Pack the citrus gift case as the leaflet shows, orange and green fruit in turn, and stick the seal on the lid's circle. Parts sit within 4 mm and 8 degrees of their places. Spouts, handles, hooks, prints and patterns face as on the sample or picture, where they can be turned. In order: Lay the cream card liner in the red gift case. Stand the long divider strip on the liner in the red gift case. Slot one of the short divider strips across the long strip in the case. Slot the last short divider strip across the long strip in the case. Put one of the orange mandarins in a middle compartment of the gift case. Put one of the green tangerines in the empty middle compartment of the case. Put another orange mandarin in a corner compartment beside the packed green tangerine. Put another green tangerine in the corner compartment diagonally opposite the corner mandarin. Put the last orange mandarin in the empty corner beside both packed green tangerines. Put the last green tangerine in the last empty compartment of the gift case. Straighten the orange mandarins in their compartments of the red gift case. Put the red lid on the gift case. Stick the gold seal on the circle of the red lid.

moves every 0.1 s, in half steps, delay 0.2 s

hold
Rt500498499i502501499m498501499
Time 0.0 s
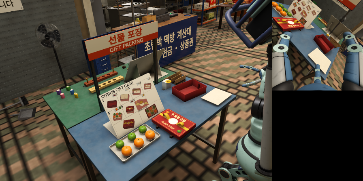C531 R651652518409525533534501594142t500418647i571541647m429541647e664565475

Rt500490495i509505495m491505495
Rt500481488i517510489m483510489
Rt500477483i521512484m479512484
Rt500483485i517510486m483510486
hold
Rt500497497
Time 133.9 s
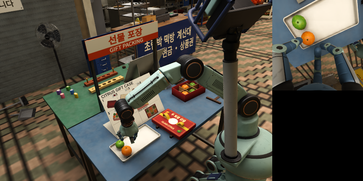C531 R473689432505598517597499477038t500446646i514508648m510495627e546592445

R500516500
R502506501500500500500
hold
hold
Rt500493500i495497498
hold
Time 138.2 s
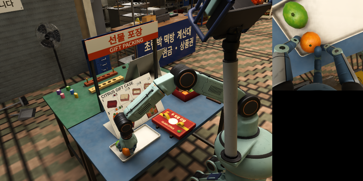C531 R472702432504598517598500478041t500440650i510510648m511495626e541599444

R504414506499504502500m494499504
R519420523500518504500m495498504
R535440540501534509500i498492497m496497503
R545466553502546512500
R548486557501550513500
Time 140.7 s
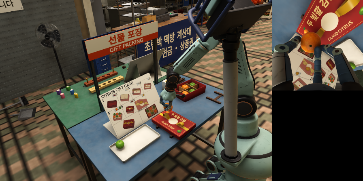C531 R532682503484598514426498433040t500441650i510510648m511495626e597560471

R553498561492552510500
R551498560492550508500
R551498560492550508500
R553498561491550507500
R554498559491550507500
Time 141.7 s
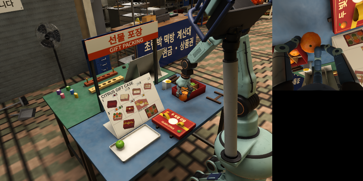C531 R558682534481597514405479521040t500441650i510510648m510495626e603559475

R553498561491552505500
R552500558491550505500
R551498560491552505500
R551498560491552505500
R551498560491550505500
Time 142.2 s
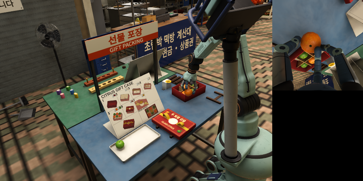C531 R574681552482598513431478569040t500441650i510510648m510495626e604561482

R553500561490552504500
R552500558491552505500
R552498558491550505500
R553498561491552505500
R551500560491552505500
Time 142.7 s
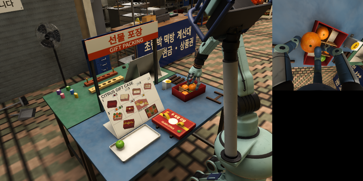C531 R587681567483598512469483594040t500441650i510510648m510495626e605565493

R551500560492552503500
R551498560492552503500
R550498557491550505500
R549500555493548506500
R541510547495540502500
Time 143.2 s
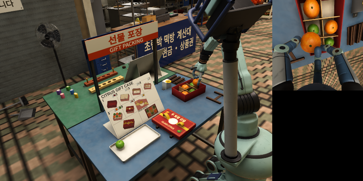C531 R602681585484598511523493597040t500441650i510510648m510495626e609571505

R528522533497528501500
R514528519499518502500
R506526507
R502514501
hold
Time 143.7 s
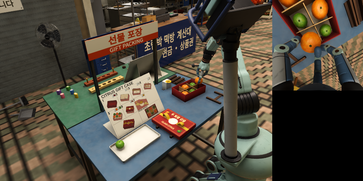C531 R607686592485598512541495591040t500441650i510510648m510495626e612577512

hold
R500500500
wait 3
R499506502501494498500
R499516502503490499500
R499526502504488500500
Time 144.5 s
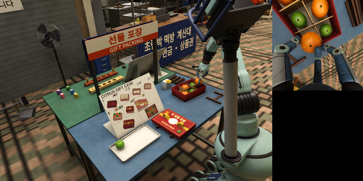C531 R607687592485598512539495592040t500441650i510510648m510495626e612577513

R501532503504490500500
R499534502503492499500
R499534502
R500528500
R501522498
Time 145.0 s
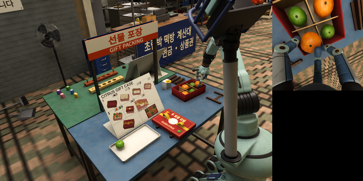C531 R607695593485598513532492595040t500441650i510510648m510495626e612580517

R500510500
hold
hold
R500500500t500490498i503497499m500499501
Rt500489498m499499502
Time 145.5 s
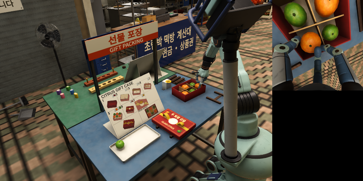C531 R607699593485598513532492595040t500440650i509510647m510495626e612582518

Rt500489498
Rt500489497
Rt500489497m500500499
Rt500490497
Rt500494498
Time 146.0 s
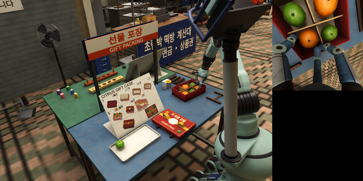C531 R607699593485598514532492594050t500426646i512507646m510494628e612582518

Rt500497499
hold
hold
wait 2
R500478500
R500452500
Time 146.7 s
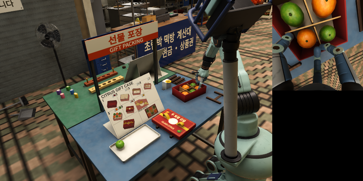C531 R607699593485598513532492594053t500422645i512507646m510494627e612582518

R501428498
R497414497t500499500
R477420482500494500500
R457434463503486499500
R437464444504478500500
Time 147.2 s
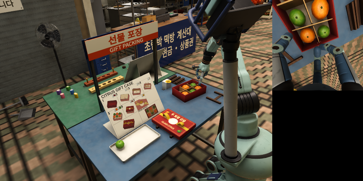C531 R605680591485598514530492595054t500420645i512507646m510494627e611574509

R424490432504474500500
R419504430505472498500
R417506429505472498500
R416504426504472500500
R418504427504472500500
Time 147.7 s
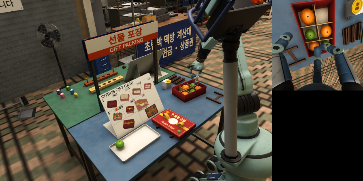C531 R585676573483597515506486599054t500420645i512507646m510494627e605565493

R418506427505472498500
R416506426505472498500
R418504427504472500500
R418504427504472500500
R419504428503472497500
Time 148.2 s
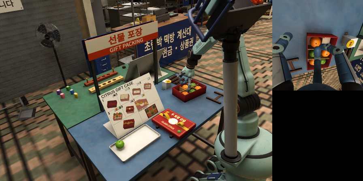C531 R562677553481597516480480596054t500420645i512507646m510494627e602562482

R416504426503472497500
R416504426503472497500
R416504426502472496500
R416506426500472496500
R418506427500472496500
